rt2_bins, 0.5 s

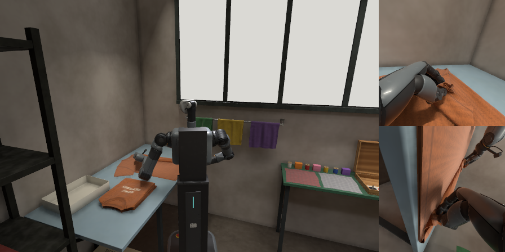R 454 52 830, 84 -34 -42, 34 94 -8, 0, tips 16 43 122, 24 56 125, 6 58 126, -13 50 121. L 565 487 837, 73 -29 -61, -51 -83 -21, 0, tips 17 -43 121, 25 -59 124, 6 -58 124, -13 -54 121. Base. Camera -1417 61 1680, 97 -3 -26, -3 -100 -1

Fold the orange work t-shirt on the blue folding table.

0 129 128 128 127 126 128 233 126 106 134 130 144 131 128 140 130 127 141 129 128 128 128 128 128 128 229 126 149 134 130 115 131 128 120 130 127 121 128 128 128 128
